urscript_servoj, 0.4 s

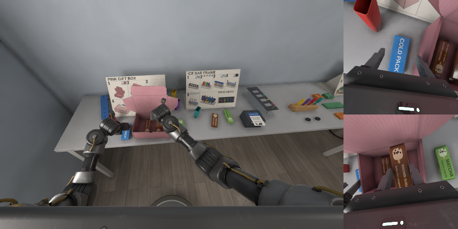R joints 33 -12 -43 72 9 -76 33, 619 79 991, 51 14 -85, 10 -99 -10, 46. L joints 12 14 -1 94 -32 -72 42, 584 324 927, 52 6 -85, 12 -99 0, 82. Torso joints 928. Base. Head 0 50. Camera 127 0 1619, 64 0 -77, 0 -100 0
servoj([0.5740, -0.2164, -0.7558, 1.2593, 0.1533, -1.3326, 0.5786]) # right
rq_move(149) # right
servoj([0.2165, 0.2472, -0.0111, 1.6369, -0.5655, -1.2492, 0.7336]) # left
rq_move(64) # left
set_torso([0.928])
set_base([0.000, 0.000, 0.0000])
set_head([-0.0014, 0.8781])

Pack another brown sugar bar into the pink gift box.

servoj([0.5999, -0.2293, -0.8128, 1.1722, 0.1604, -1.2900, 0.6799]) # right
rq_move(162) # right
servoj([0.2171, 0.2466, -0.0090, 1.6360, -0.5673, -1.2491, 0.7331]) # left
set_torso([0.927])
set_base([0.000, 0.000, 0.0004])
set_head([-0.0036, 0.8781])
